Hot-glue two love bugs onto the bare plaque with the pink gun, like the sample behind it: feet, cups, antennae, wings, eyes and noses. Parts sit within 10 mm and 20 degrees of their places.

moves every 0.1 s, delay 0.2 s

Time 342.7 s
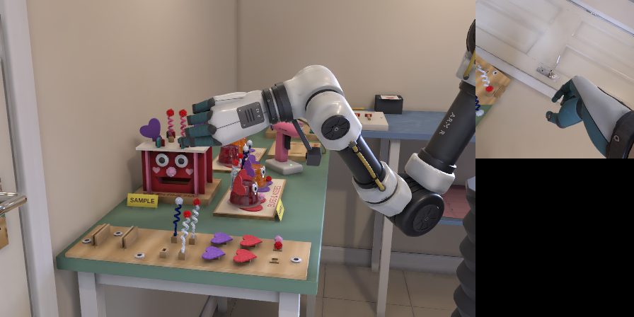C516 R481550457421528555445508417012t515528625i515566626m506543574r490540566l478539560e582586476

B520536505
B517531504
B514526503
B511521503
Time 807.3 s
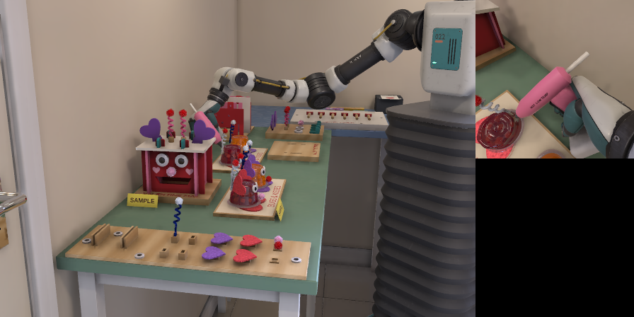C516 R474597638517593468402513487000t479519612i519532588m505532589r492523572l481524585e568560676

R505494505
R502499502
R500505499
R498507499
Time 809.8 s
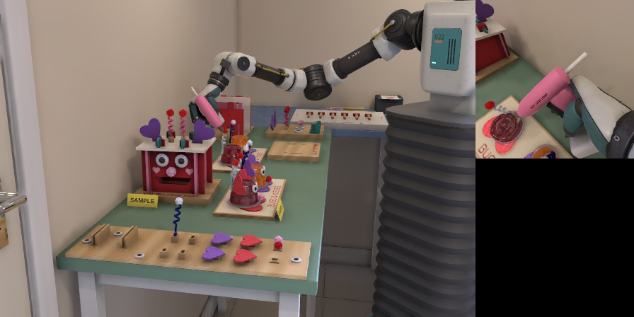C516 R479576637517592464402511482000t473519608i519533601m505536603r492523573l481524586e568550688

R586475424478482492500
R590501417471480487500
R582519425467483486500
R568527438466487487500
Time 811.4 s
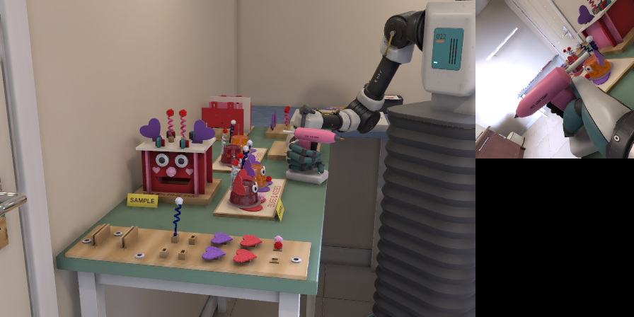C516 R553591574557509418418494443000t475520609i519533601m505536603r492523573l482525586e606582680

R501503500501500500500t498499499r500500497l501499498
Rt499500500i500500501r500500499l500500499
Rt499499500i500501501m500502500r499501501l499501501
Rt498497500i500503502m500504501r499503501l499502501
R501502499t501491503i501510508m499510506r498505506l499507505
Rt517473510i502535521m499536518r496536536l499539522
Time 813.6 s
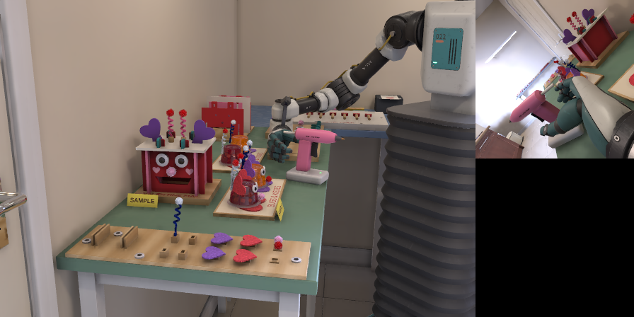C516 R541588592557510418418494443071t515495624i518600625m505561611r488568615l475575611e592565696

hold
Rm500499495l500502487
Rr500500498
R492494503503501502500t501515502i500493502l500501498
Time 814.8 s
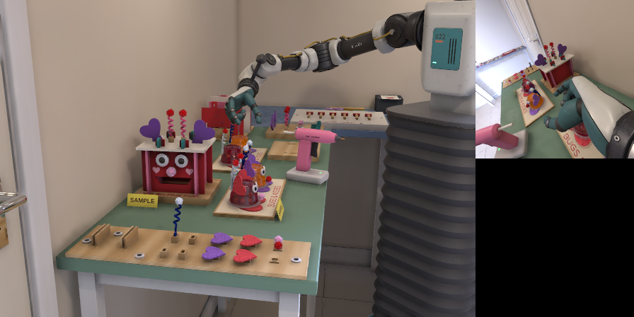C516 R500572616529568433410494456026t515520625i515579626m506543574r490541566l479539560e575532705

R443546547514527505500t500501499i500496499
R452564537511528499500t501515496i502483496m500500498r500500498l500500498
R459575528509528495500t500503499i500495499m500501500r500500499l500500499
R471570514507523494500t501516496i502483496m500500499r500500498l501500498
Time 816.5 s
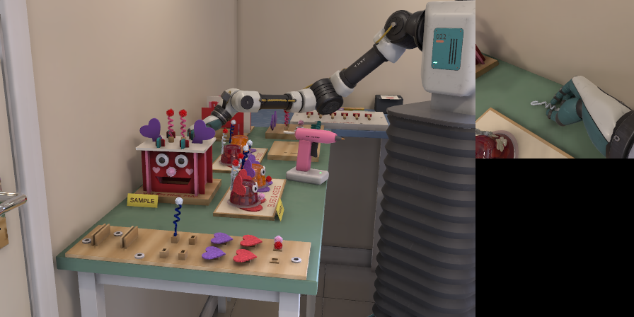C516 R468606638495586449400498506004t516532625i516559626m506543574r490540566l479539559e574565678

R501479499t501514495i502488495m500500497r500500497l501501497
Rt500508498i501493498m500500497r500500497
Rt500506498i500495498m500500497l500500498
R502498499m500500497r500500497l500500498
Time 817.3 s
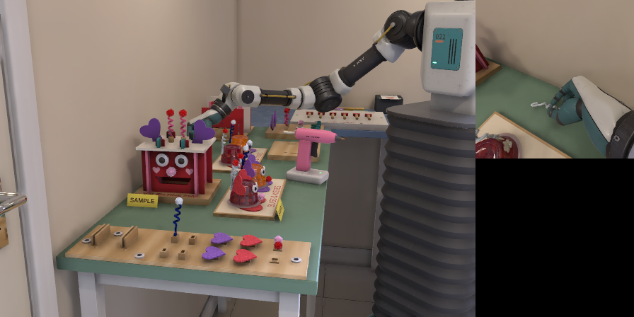C516 R468601638496586449400499506000t515536624i516557625m507544567r490540559l479540554e574564680

R512469495526486521500t500505499r499502500
R520466491534482527500
R527471487539480530500t501506498i501494498r500501500
R533478484540478530500t501508498i501493498r500500499
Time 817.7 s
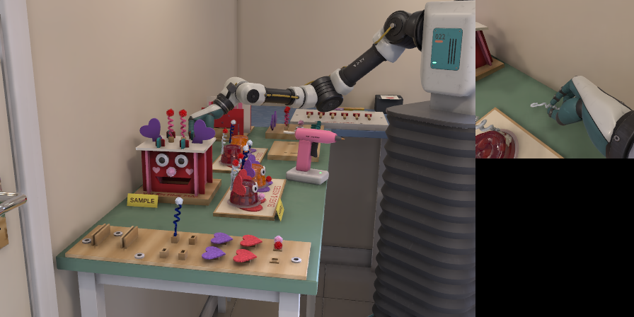C516 R469596638487592464401485496000t515536624i516557625m507545565r490542557l478541552e576564683

R537485481540478529500t501509497i501491497m500500499
R540491480537480527500t501510497i501490496l500501499
R537495480532483524500i501489496r500501499
R529499483526487519500t502511496m500500499
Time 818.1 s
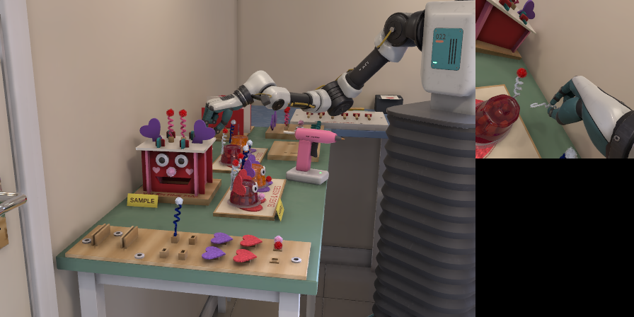C516 R479587634455589504419461456000t515537624i517557625m507545564r490542557l478541552e586569686

R520501486518490513500t501512496i502489496
R513501490509495507500t501510497i501491497
R508500493t501505498i501494498
R506500495t501504499i501496499m500500501l501499501
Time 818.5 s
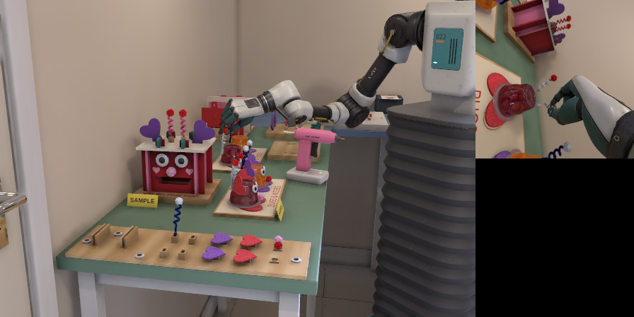C516 R490585628431569522440463429000t515537624i516556625m507545563r490543556l478542551e598578682

R504499497m500500502r500499501
hold
Rm500500502r500499502l500500501
hold
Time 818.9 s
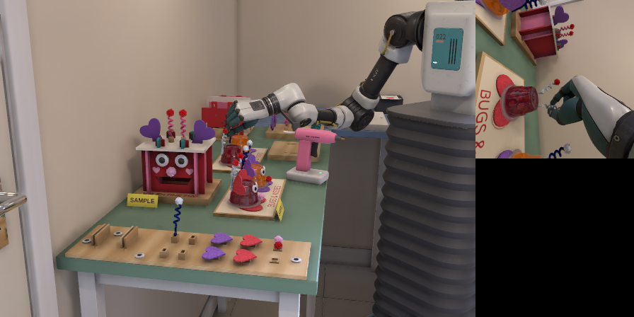C516 R492586627429567523442463427000t515537624i516557625m507545564r490543557l478541552e601580680

hold
hold
hold
R500499498
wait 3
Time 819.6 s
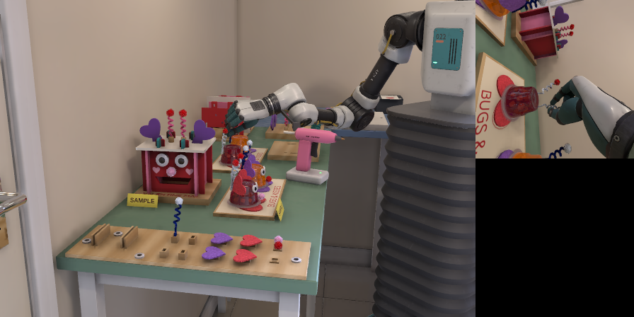C516 R492586626429567522442463427000t515537624i516557625m507545566r490542559l478541553e601580680

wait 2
R500498499499499499500
hold
R500498500499499498500
R501499500499500498500
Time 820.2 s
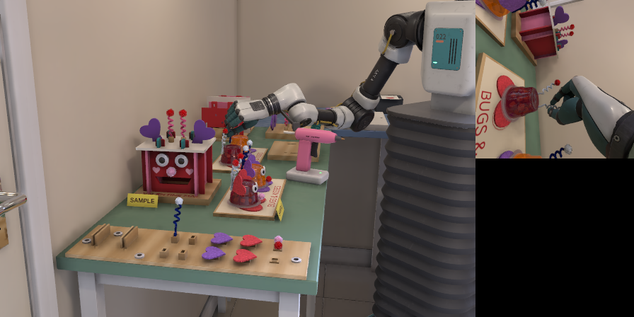C516 R492586626429567522442463427000t515537624i516557625m507545566r490542559l478541553e601580680

hold
R501499499499500499500
R501498499499499499500
R500498499499499498500
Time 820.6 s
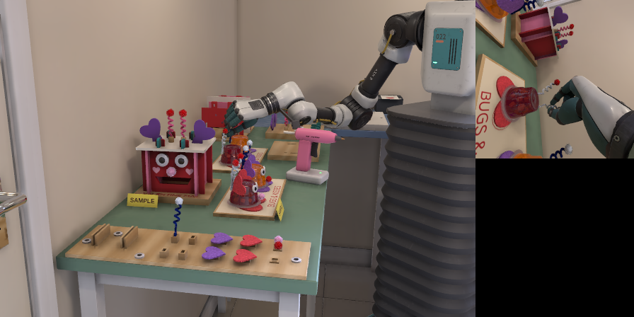C516 R492586626431569521442463428000t515537624i516557625m507545566r490542559l478541553e600579681

hold
R500498500499500498500
hold
R501498500498499499500
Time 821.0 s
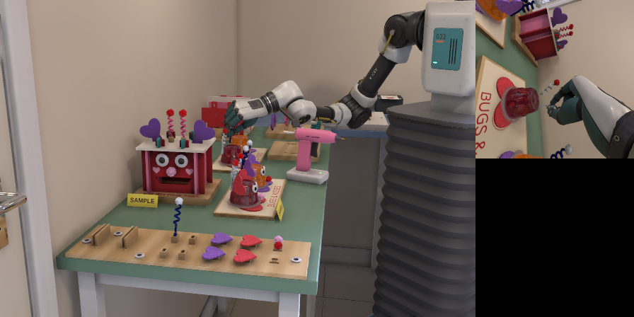C516 R492586626432571519442464427000t515537624i516557625m507545566r490542559l478541553e599578682

R501499499498499499500
hold
hold
hold
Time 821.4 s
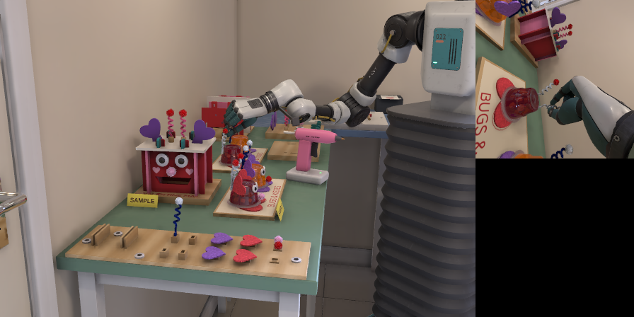C516 R492586626433572517442463428000t515537624i516557625m507545566r490542559l478541553e598577684

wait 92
R501498499
hold
hold
R500498499
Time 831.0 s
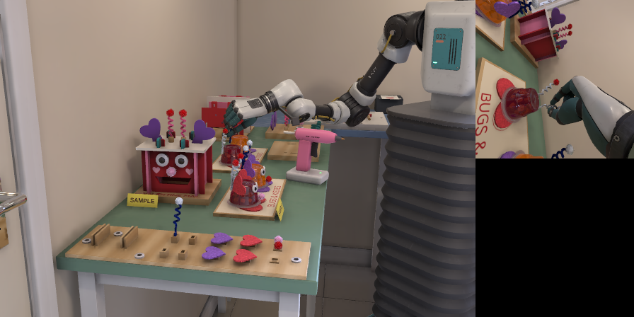C516 R492586626433572517442463428000t515537624i516557625m507545566r490542559l478541553e598577684

hold
hold
hold
R501498499
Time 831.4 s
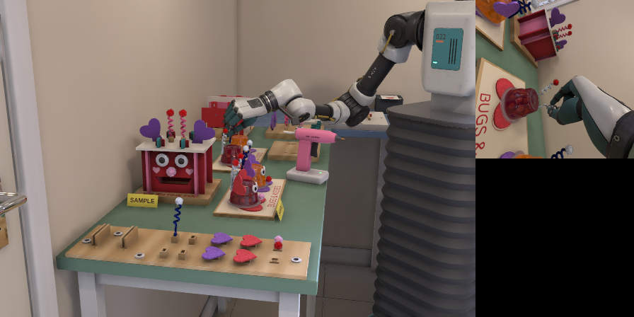C516 R492586626433573517442463428000t515537624i516557625m507545566r490542559l478541553e598577684

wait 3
R496499503
R492499506499501499500
R488500508495502496500
R489500507491503493500
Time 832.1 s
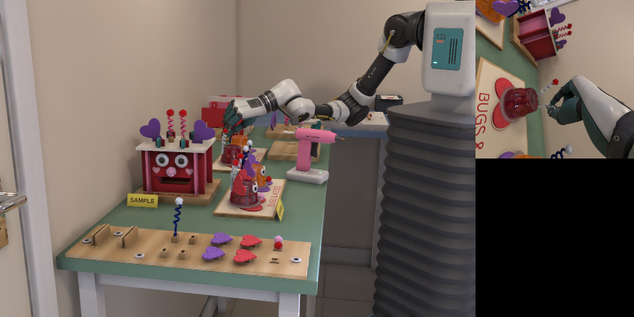C516 R491586627433573517441463428000t515537624i516557625m507545566r490542559l478541553e598577685

R489501506487504491500
R490502505486504490500
R490502505485504489500
R490502505485504489500
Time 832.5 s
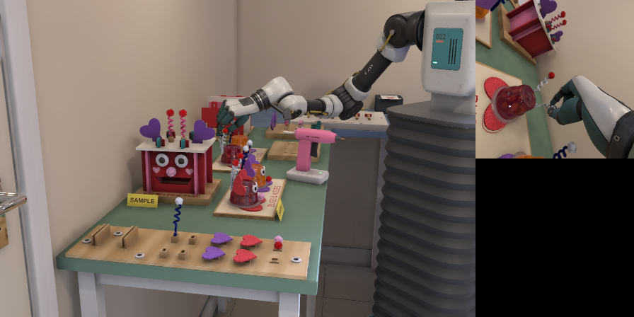C516 R487587630441580510435460435000t515537624i516557625m507545566r490542559l478541553e593572688

R490501505485505490500
R489502505485505490500
R490502506485505489500
R490503506485505489500
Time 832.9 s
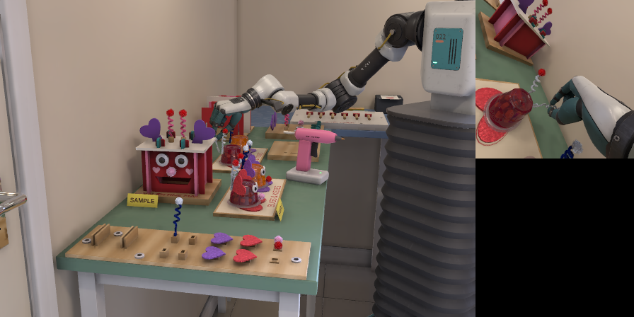C516 R483589632455589495425458449000t515537624i517557625m507545566r490542559l478541553e588566692

R490503506485505489500
R490503505485504490500
R490503505485504490500
R491504505485504490500
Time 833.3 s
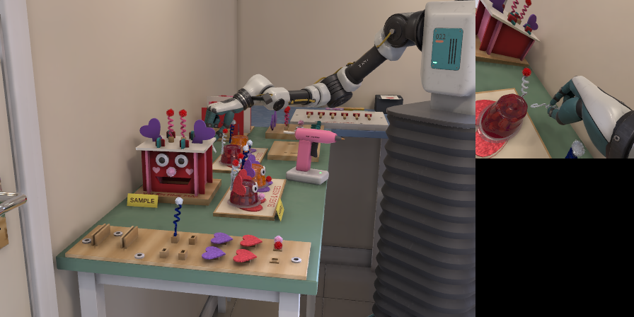C516 R479590633466592481417461460000t515537624i517557625m507545566r490542559l478541553e585562694

R491506505485505489500
R492507506486505489500
R492508506486505490500
R493509505485504490500
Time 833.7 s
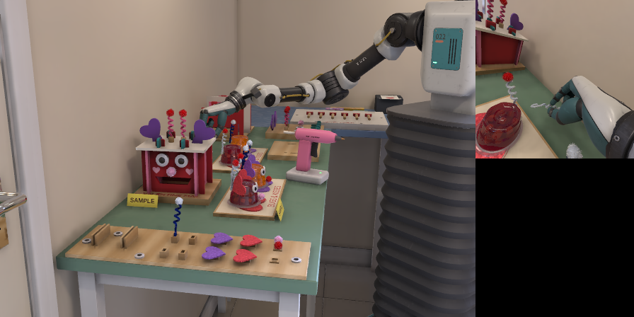C516 R476593635477591464410467473000t515537624i517557625m507545566r490542559l478541553e582560694

R493510505485504489500
R493510505485504489500
R493510505486505489500
R494511505486505490500
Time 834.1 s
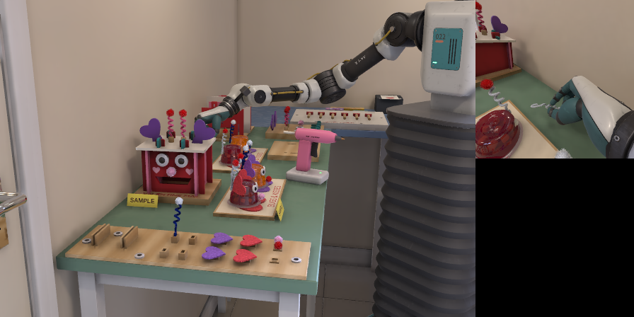C516 R473597636487584448404476484000t515537624i517557625m507545566r490542559l478541553e579559692

R494510505485505490500
R494510505485505490500
R494508504487504490500
R496507503489503492500
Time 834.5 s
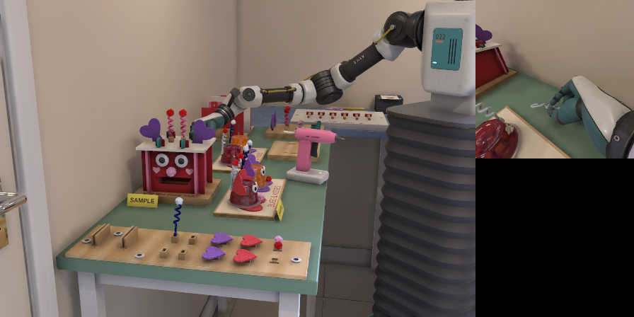C516 R470601638495574433401487494000t515537624i517557625m507545566r490542559l478541553e576559689

R498503501493502495500
hold
R501498500
hold
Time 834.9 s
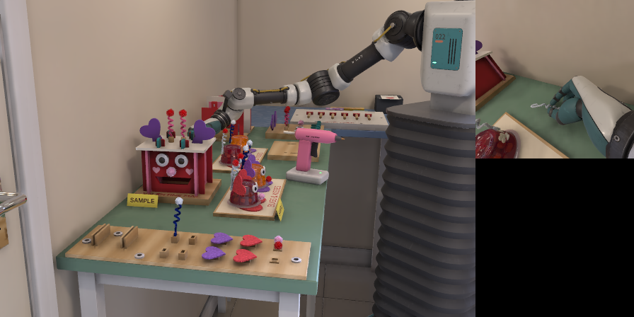C516 R468604639499565424400496498000t515537624i517557625m507545566r490542559l478541553e573559685

hold
R502499499503500500500
R502500499505500501500
R503501499507500501500
R502501499507500501500
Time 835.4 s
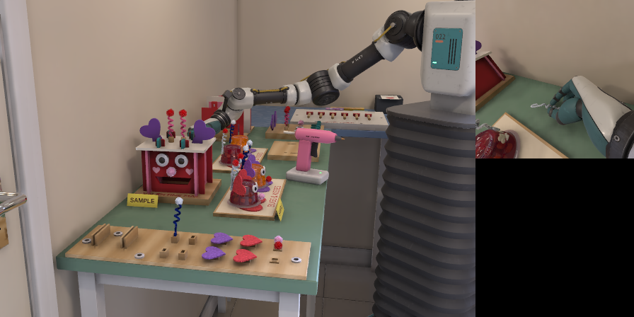C516 R468604639499566425400496498000t515537624i517557625m507545566r490542559l478541553e573559685

R502501498508500501500
R501500497507500501500
R501500497506500501500
R501500499505501500500
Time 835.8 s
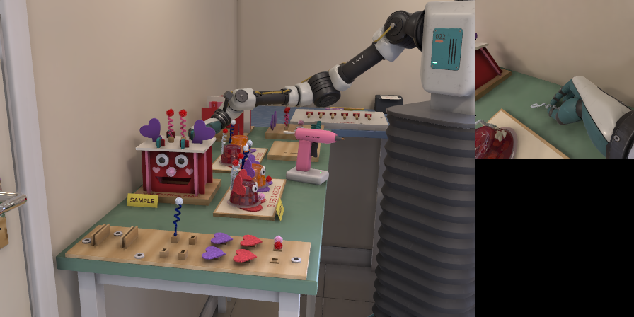C516 R469605639498573432400495498000t515537624i517557625m507545566r490542559l478541553e574561684

hold
R502498499502500500500
hold
R501498499
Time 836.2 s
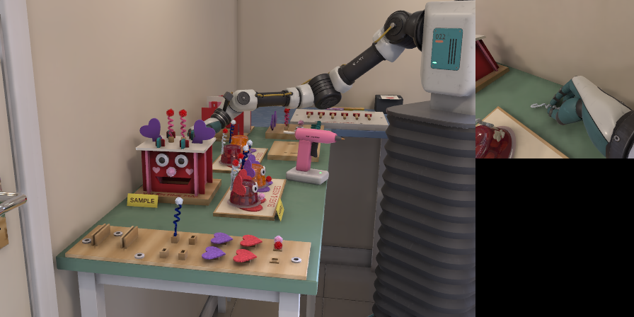C516 R469606639497577436400495498000t515537624i517557625m507545566r490542559l478541553e574562683

hold
hold
Rt500502499i500497499
Rt501500500i500499500
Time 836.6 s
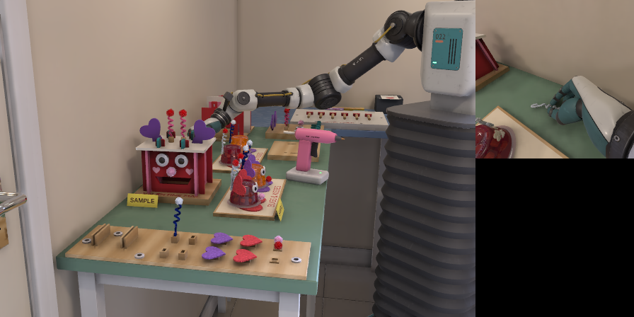C516 R468606639497577436400495498000t515537624i517557625m507545566r490542559l478541553e574562683

Rt500498500i500502500
Rt500496500i500504500
Rt499492500i499509500m500500502r500500502l500500501
Rt500493500m500501503l500500503
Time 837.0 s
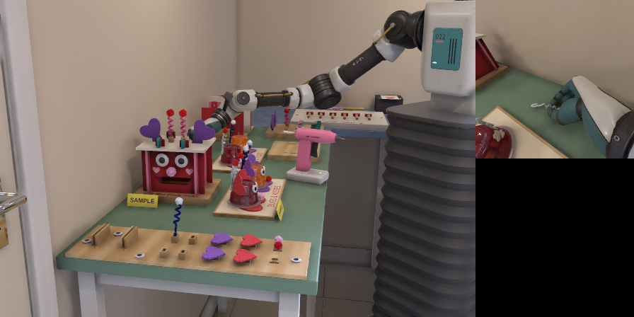C516 R468606639497577436400495498001t515535624i516558625m507545566r490542559l478541553e574562683

Rm500499506l501498505
Rm500498504r500500502
R502495499m500499504l500500502
R502489499r500500502l500500502
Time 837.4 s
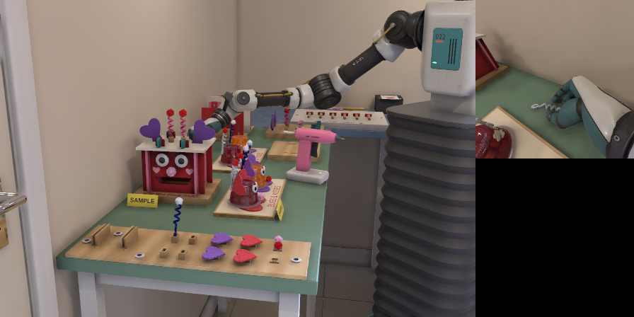C516 R468606639497577436400495498012t515528624i516566626m507545569r490542561l478541556e574562683

R502481500m499500502r500500502
R501475500r500500502
R501473500r500500502
R502478499r500499501
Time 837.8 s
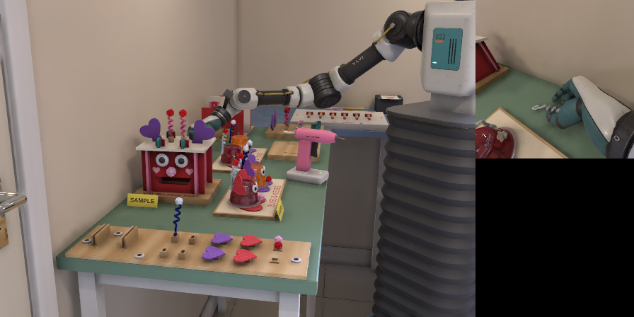C516 R469603638497577436400495498013t515527624i515567626m507544573r490542563l478540559e574561684

R502484499r500499501
Rr500499501
hold
hold
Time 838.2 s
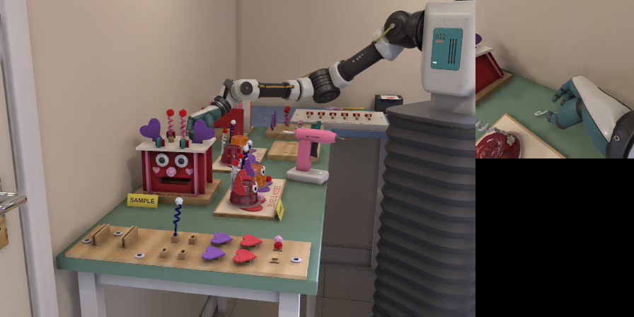C516 R469596638497577436400495498013t515527624i515566626m506543574r490541565l478540559e574557688

hold
hold
R501497500
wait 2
R502498500
hold
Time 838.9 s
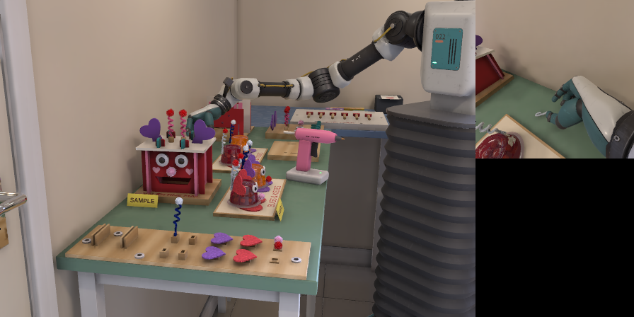C516 R469595639497577436400495498013t515527624i515566626m506543574r490540566l478540559e574557688

hold
R505485496499497502500t500494500i500506500
R509470492499493503500t500482500i500518500
R515454485498488504500t500475500i500525500
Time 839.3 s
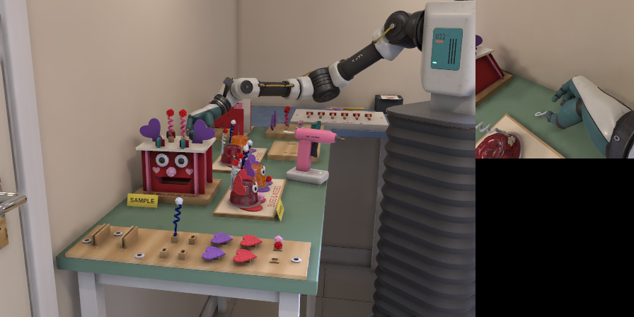C516 R469595639497577436400495498013t515527624i515566626m506543574r490540566l478540559e574557689

R522448479498484503500
R530447472496482502500
R536453468495482500500
R542462464492484496500
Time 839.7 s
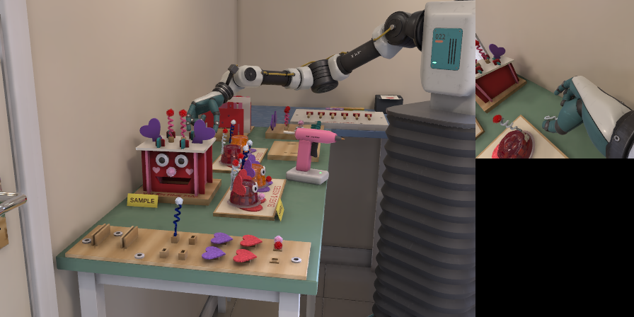C516 R473581634503576435402490485047t515505624i515590626m506543574r490540566l479540559e573548696

R546469461490485493500
R549479460487487490500
R550489462485489488500
R548504472486491489500
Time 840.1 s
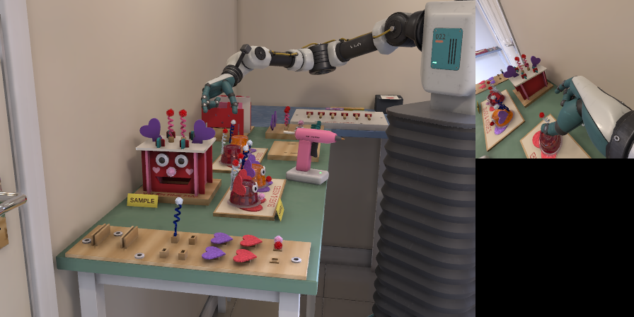C516 R489566621519569431407491465052t515501624i516592626m506543574r490540566l479540559e573535703

R545518483488493491500
R542534494491494494500
R542544499492494496500
R545546494488493494500
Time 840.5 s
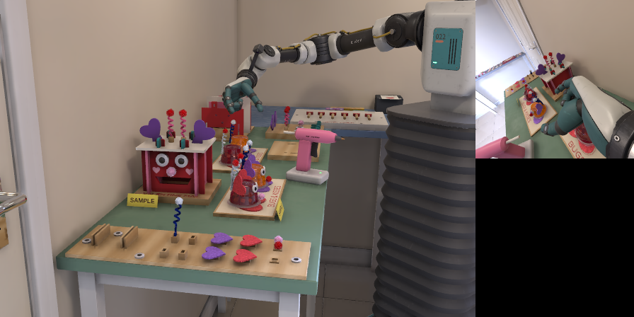C516 R507566610537553423411496455052t515501624i516593626m506543574r490540566l479540559e574528706

R548540484483493490500
R548530472480492486500
R544519466479491486500
R534509468483492488500
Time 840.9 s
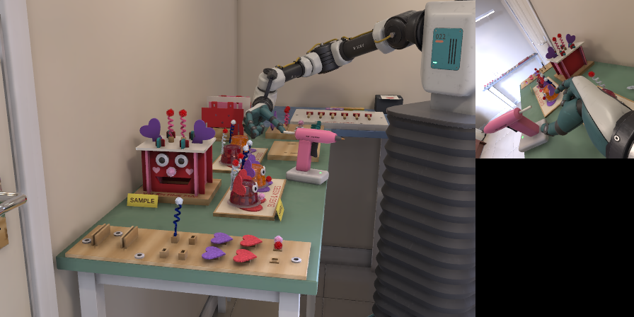C516 R527583606549533419415497447052t515501624i516593626m506543574r490540566l479540559e583546705

R523505476488495492500
R512501487494497496500
R505500495498499498500
hold
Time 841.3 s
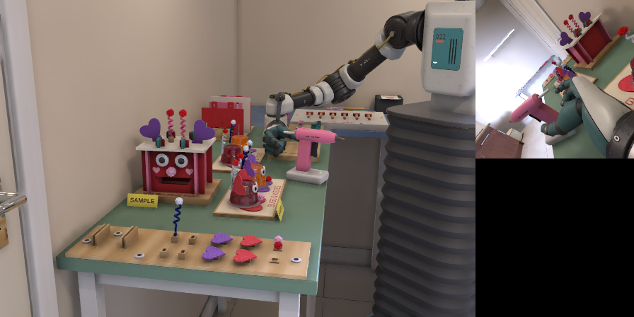C516 R539587596559508420420497441052t515501624i516593626m506543574r490540566l479540559e590563697

hold
hold
hold
hold
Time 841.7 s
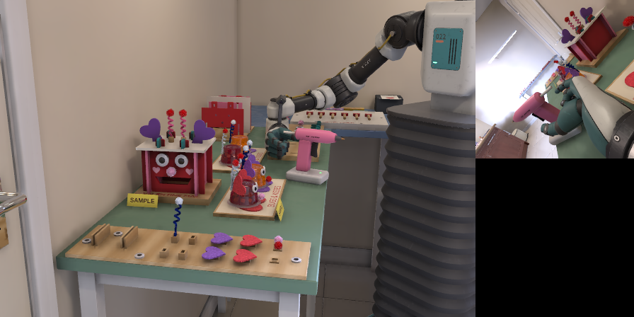C516 R540587595560507420420497440052t515501624i516593626m506543574r490540566l479540559e590563697

R500500499
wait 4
Rt500499501i500502500m500500505r500499501
Rt500495500i502506500m499503521r500497512l501498506
Rt500490499i504510499m498525542r498512541l501500526
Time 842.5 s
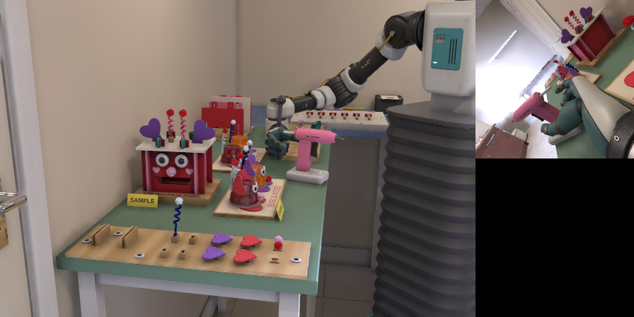C516 R540587595559507420420497440052t515501624i516593626m506543574r490540566l479540559e590563696

Rt500489499i505509499m499549543r497540553l497523546
Rt500492499i502507499m499557527r497565539l492558538
Ri502503499m500533508r500547516l492561515
Rm500518500r501524500l497536497
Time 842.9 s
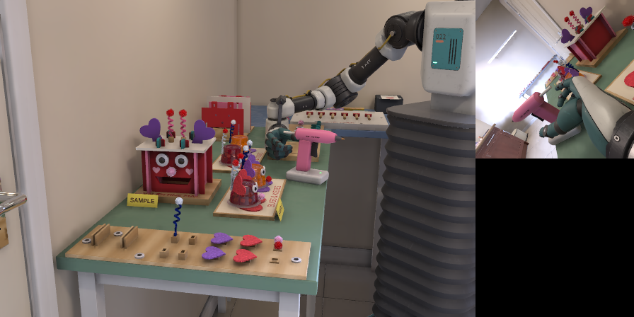C516 R540587595559507420420497440078t515492624i519603625m504567617r488551608l479541589e590563696

Rr500512498l500514494
R502499497t500505501i500496500m500496500r500500498l501498501
R509501488500498500500t500511501i500491500m500488500r500491499l500494503
R517504477500497500500t500508501
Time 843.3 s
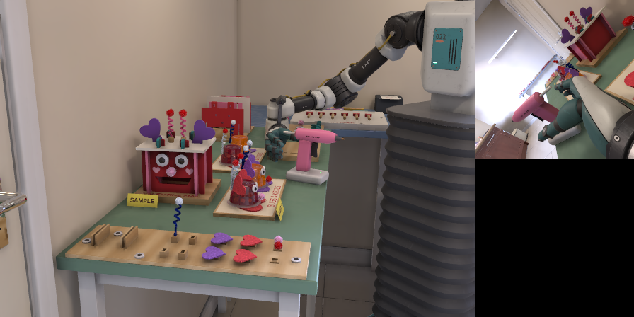C516 R540587595559507420420497440096t515488623i521602626m504605625r488602623l472600605e590563696

R523505469500497501500t500506500m500495500r500496500
R525504467500498501500t500504500i500500499m500498500r500499500
R524503469t500508501i500499500m500497500
R522502473501499500500t500501500i500501500m499500500
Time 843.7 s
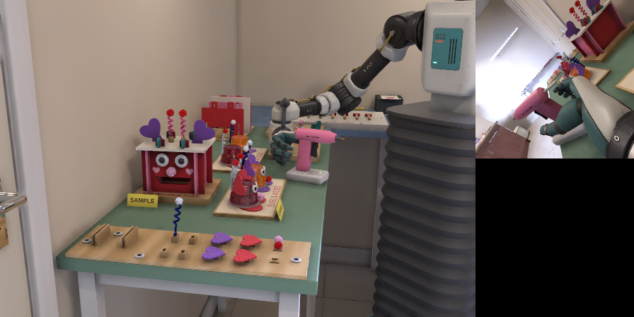C516 R545589589562507422422497438080t515498624i521592626m504593625r488593622l472594607e594570692

R516501480i500500499m499500500
R511499487i500500499m500501500
R505499493i500499500
Ri500500501
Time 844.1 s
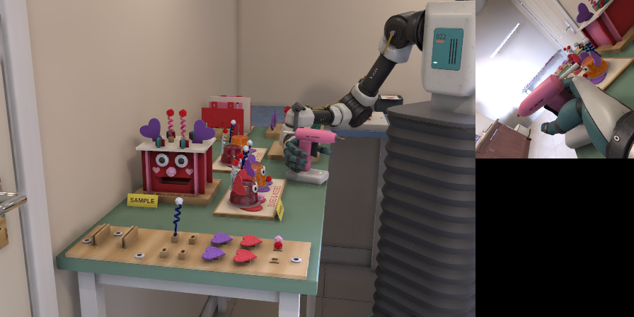C516 R553590579563507423423497437076t515502625i521592625m503592625r488593622l472594608e601578684

Rt500501500
hold
hold
Rt501505500i500487500m500485500r499485500l498498501
Ri501484501m499488502r498485501l496487504
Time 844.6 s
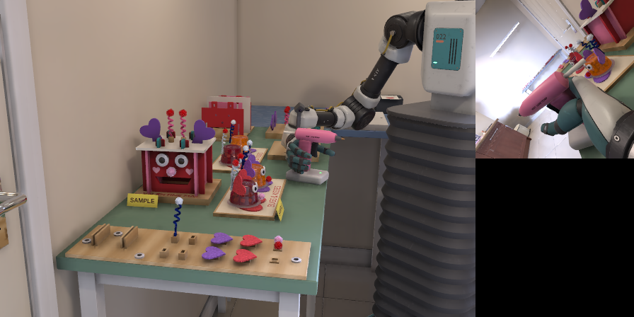C516 R554590577563508423423497437076t515501624i521592626m504592625r488593622l472594608e602580683

Ri502492502m499492503r498482499l497483504
Rt500502500i502492502m499492503r499483497l498483503
Ri500491501m500489501r501483496l501484501
Ri499488500m500487500r502484495l502484500
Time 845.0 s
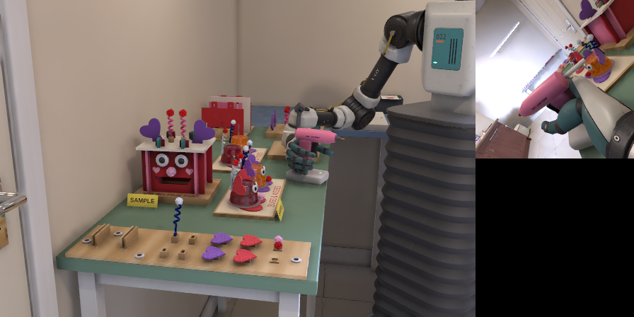C516 R554590577563508423423497437059t516506624i522580628m503581628r486575622l468579612e602580683

Ri499487499m501487498r502485493l503484499
Ri499487498m501487497r502485492l504485497
Ri499488498m501488497r502486491l506486496
Rr502487490l508487495
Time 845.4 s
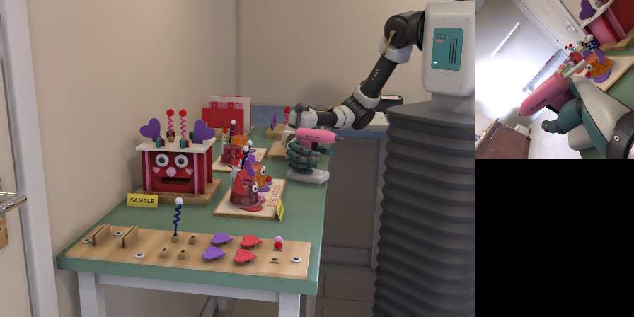C516 R554590577563508423423497437042t516507624i522564628m504564628r488553614l470559612e602580683

Ri500496499r501488490l507488494
Rr501489489l506488493
Rr501491488l505488492
Rt502512500i500495497m500492494r501496492l501502499
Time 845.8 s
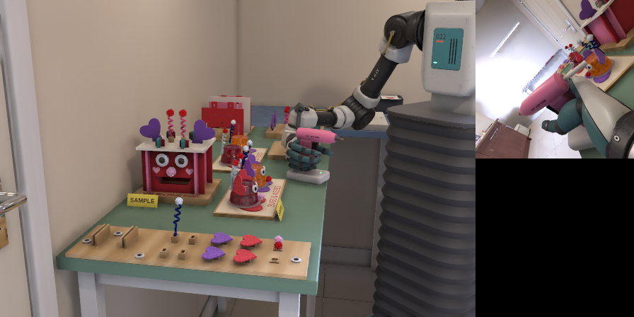C516 R554590577563508423423497437033t516507624i521554626m504555625r490536601l479542605e602580683

Ri500494497m501487492r501493487l502499498
Rt502519499i499494496m501489492r501494487
Rt501517499i499494496m500493493r501495488l502498498
Rt500511500i499495496m500496494r500498491
